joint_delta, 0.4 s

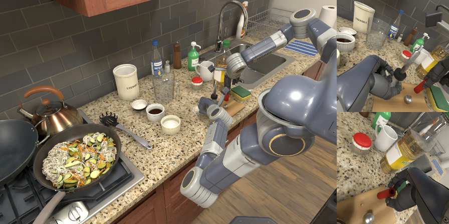R joints 33 90 -116 92 55 -82 118, 524 -230 76, -4 -4 -100, 65 -76 0, 23, tips 15 26 125, 24 65 126, 6 64 125, -10 41 66, -22 39 59. L joints 36 33 -95 93 -13 -34 122, 504 -93 79, 23 -84 -49, -97 -26 0, 16, tips 18 -25 125, 16 -69 125, 6 -43 73, -10 -40 65, -22 -39 59. Torso joints 700. Base. Camera -38 622 759, 60 -48 -64, -66 -75 -4

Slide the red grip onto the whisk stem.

R499496498497496501501480t501511498i499491498m500494498r500500499l501500499 L496501504499505495496501t497500500i499498500m500500499r500500500l500500500 T496 B500500500
